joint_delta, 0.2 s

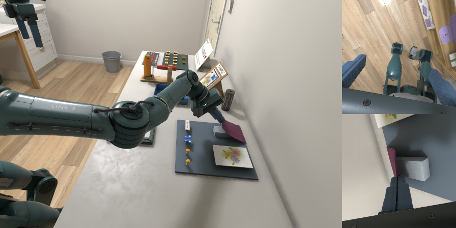R joints 71 41 -71 57 -149 72 -16, 671 -481 81, 43 -56 -70, -44 55 -71, 0. L joints 114 47 -80 123 -61 104 -100, 319 162 282, 0 0 -100, 0 -100 0, 110. Torso joints 392. Base. Camera 85 -688 524, 64 49 -60, 65 -76 7

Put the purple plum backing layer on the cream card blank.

R532495506472513506461499 B500500500
